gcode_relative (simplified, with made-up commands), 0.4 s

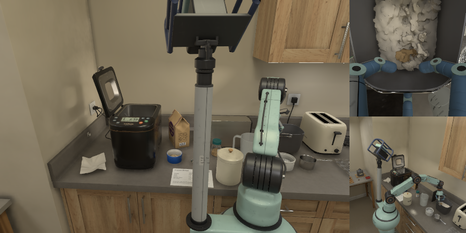R 598 -259 121, 0 -22 -98, -86 49 -11, 44, tips 0 -30 133, 26 15 133, -26 15 133. Base. Camera -645 243 699, 93 8 -37, 8 -100 -1

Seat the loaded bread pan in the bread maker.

G91 G1 X0.0 Y-4.2 Z25.5 A0.0 B0.0 C0.0 S44.9
